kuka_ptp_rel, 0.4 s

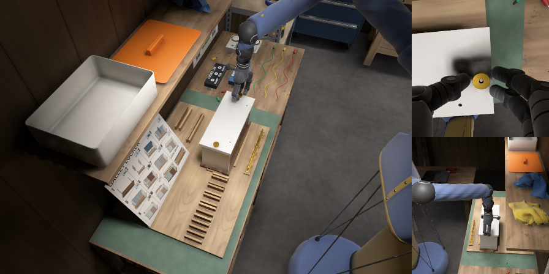R joints 115 55 -133 101 -66 9 -119, 739 -486 234, 0 0 -100, -32 -95 0, 29, tips 0 -27 177, 15 25 178, -15 25 178. Torso joints 899. Base. Camera 660 635 1332, 14 -59 -79, -98 -21 -1

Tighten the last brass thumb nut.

PTP_REL {A1 1.56, A2 -0.71, A3 -2.66, A4 0.34, A5 1.66, A6 0.73, A7 -20.18}
